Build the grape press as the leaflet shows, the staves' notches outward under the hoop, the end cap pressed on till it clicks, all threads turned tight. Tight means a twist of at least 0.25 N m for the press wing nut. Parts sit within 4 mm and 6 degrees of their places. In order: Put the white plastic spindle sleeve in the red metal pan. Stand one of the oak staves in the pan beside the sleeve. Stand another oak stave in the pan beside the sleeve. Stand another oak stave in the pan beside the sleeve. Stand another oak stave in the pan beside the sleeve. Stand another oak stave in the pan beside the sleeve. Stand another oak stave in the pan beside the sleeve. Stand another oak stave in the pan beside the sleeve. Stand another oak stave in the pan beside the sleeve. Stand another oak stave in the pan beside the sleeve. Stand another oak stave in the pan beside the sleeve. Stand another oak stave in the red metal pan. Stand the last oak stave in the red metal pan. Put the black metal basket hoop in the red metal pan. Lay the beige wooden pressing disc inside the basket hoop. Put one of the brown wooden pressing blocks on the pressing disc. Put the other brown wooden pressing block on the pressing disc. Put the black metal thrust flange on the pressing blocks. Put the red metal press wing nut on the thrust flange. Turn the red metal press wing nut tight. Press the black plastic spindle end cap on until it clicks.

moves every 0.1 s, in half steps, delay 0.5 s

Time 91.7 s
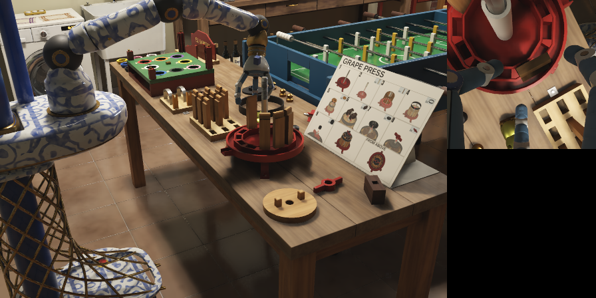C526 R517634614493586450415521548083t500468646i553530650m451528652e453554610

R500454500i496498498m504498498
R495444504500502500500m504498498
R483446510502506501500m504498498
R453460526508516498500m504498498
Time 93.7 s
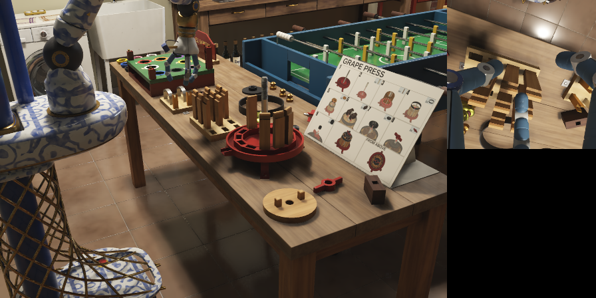C526 R455624650489599491479507597059t500468646i544526646m474515647e420511606

R493504503
R498500499502500501500
hold
hold
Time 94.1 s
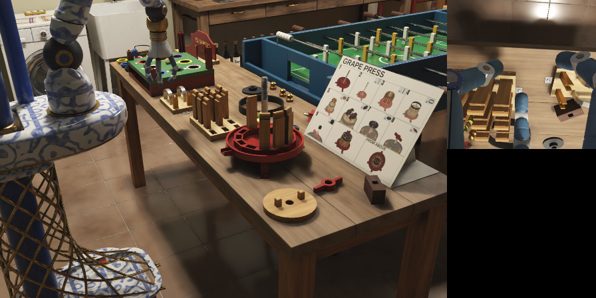C526 R435628661499600499505501600059t500468646i544526646m474515647e408506612

B505495500
B513487500
B522477500
B529469500
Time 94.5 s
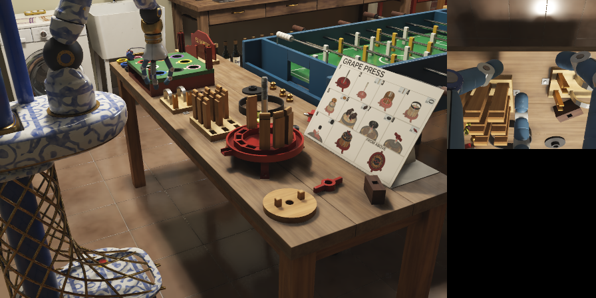C526 R432630662500600500508500600059t500468646i544526646m474515647e407506613

R503500499 B534463500
B539459501
B541457501
B540458500
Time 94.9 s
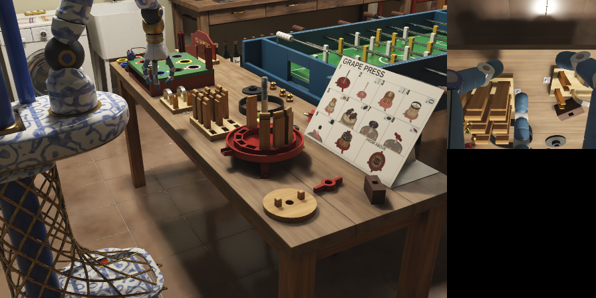C526 R435629662500600500508500600059t500468646i544526646m474515647e411506612

B537461500
B532466500
B526473500
B518481500
